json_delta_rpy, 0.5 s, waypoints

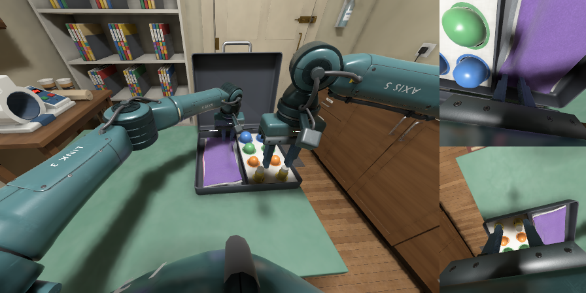R 378 -107 154, 0 1 -100, -15 99 1, 44. L 628 25 31, 19 3 -98, -17 99 -1, 22. Base. Head 6 40. Camera 114 8 416, 76 7 -65, 10 -100 0

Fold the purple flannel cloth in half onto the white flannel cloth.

{"right": {"position": {"x": 0.6, "y": -0.8, "z": -1.1}}, "left": {"position": {"x": 0.0, "y": 0.0, "z": -4.0}}, "base": {"forward": 0.0, "left": 0.2, "turn_left": 0.0}, "head": {"pan": -0.2, "tilt": 0.7}}
